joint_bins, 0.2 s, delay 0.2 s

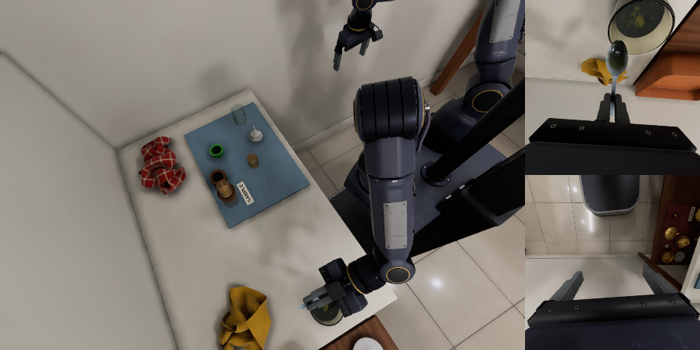R joints -26 34 8 89 -23 70 43, 445 -21 971, 0 0 -100, 0 100 0, 110. L joints 99 3 -42 129 100 57 -131, -104 574 950, 11 80 -58, -99 14 -1, 7. Torso joints 458. Base. Camera -77 616 1667, 41 -17 -90, -54 -83 -9

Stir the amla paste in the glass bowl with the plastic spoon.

128 128 128 128 128 128 128 255 139 138 125 129 128 150 122 10 128 128 128 128
